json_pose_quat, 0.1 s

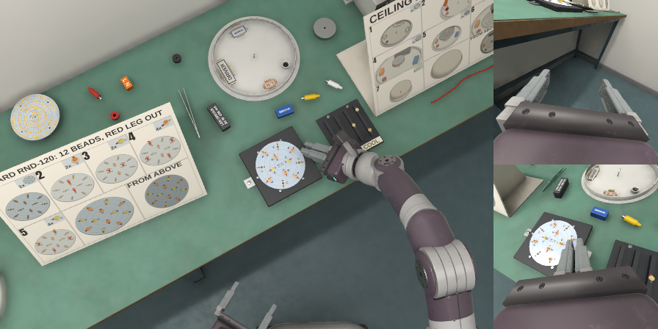R 628 66 851, 42 68 -60, 85 -52 1, 7. L 289 205 738, 82 -51 -26, -53 -85 2, 94. Base. Camera 238 216 2218, 25 0 -97, -2 -100 0
{"right": {"position": [0.628, 0.066, 0.851], "rotation": [0.215, -0.780, -0.440, -0.391], "gripper": 0.007}, "left": {"position": [0.289, 0.205, 0.738], "rotation": [0.172, 0.766, -0.212, 0.582], "gripper": 0.094}, "base": [0.000, 0.000, 0.000]}

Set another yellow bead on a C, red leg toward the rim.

{"right": {"position": [0.613, 0.082, 0.844], "rotation": [0.238, -0.752, -0.487, -0.376], "gripper": 0.008}}
